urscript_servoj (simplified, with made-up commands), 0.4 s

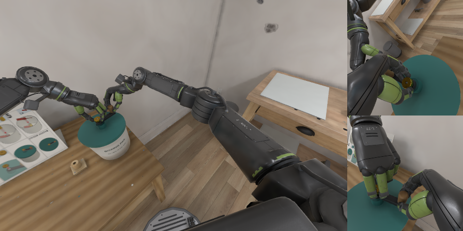R joints 81 0 -75 44 110 -51 -8, 591 157 232, -30 45 -84, 68 71 15, 15, tips 15 32 124, 22 63 125, 6 61 125, -10 43 56, -22 41 51. L joints 88 46 -83 73 120 -77 -63, 538 216 231, 0 0 -100, -5 100 0, 20, tips 15 -30 124, 24 -65 126, 6 -66 125, -10 -41 57, -22 -41 52. Torso joints 470. Base. Camera 104 -18 621, 68 -18 -72, -25 -97 0
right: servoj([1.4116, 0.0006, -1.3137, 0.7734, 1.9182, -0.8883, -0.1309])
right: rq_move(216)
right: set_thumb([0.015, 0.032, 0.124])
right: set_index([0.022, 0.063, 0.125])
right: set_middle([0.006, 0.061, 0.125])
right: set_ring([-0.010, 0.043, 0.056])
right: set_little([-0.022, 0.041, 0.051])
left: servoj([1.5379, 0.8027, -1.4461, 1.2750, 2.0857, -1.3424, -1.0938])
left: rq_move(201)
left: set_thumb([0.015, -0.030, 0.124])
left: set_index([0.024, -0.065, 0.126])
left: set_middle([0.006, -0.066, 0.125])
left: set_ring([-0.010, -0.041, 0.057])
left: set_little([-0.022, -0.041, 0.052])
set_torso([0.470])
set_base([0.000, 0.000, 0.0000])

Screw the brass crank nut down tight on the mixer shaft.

right: servoj([1.4112, 0.0018, -1.3118, 0.7759, 1.9157, -0.8889, -0.1298])
right: rq_move(255)
right: set_thumb([0.017, 0.060, 0.112])
right: set_index([0.020, 0.047, 0.119])
right: set_middle([0.006, 0.050, 0.120])
right: set_ring([-0.011, 0.043, 0.055])
right: set_little([-0.021, 0.041, 0.052])
left: servoj([1.5614, 0.4753, -1.4507, 0.7756, 2.0905, -1.8964, -1.9047])
left: rq_move(240)
left: set_thumb([0.015, -0.039, 0.121])
left: set_index([0.023, -0.059, 0.124])
left: set_middle([0.006, -0.061, 0.123])
left: set_ring([-0.010, -0.043, 0.056])
left: set_little([-0.021, -0.042, 0.051])
set_base([0.000, 0.000, 0.0004])
